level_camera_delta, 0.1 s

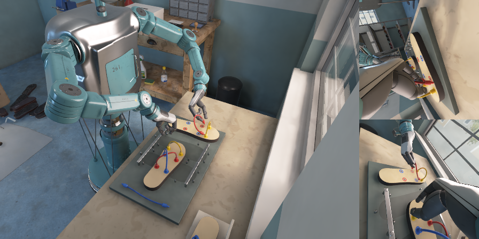R -33 710 730, 0 100 0, 98 0 22, 10, tips 15 29 124, 16 64 126, 6 44 74. L 142 739 870, 51 52 -68, 83 -11 54, 3, tips 15 -34 124, 16 -60 126, 6 -44 74. Base. Camera 817, 2 65 76, 100 -3 0

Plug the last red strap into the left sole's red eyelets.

R500500500500500500501t500500500i500500500m500500500 L500500500500500500501t500500500i500500500m500500500
